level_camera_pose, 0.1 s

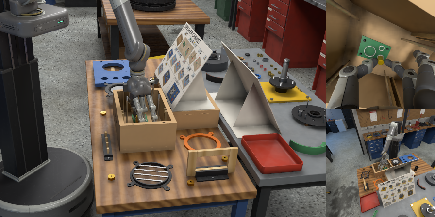R -70 830 1498, 3 100 -5, 50 -6 -86, 17, tips 0 -20 175, 30 96 176, 0 20 177, -30 96 176. Base. Camera 1694, 2 47 88, 100 -5 0
R483707625503600495550494414017t500500500i500500500m500500500r500500500 B500500500

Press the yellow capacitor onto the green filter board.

R482705625503600495550494414016m500499500
